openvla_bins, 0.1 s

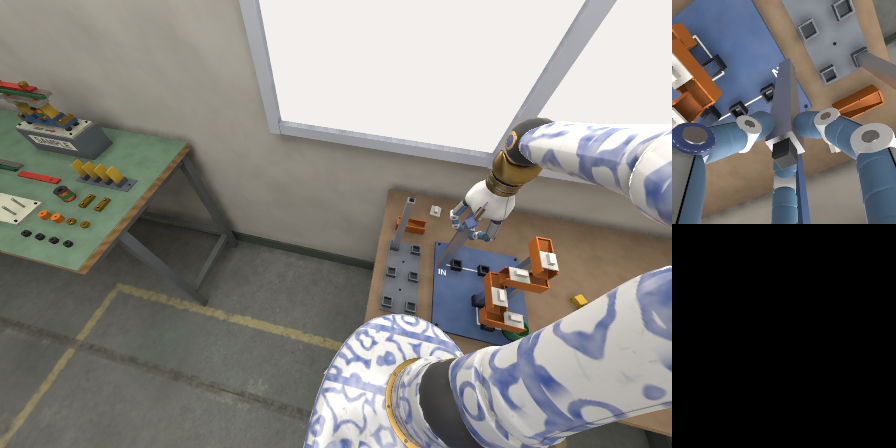R 315 12 636, 0 57 82, -27 -79 54, 19, tips 0 -17 146, 14 8 146, -16 10 147. Base. Camera 814, 0 -57 -82

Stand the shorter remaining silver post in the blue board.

147 127 129 128 128 128 7 128 128 128 128 128 128 128 128 128 128 128 128
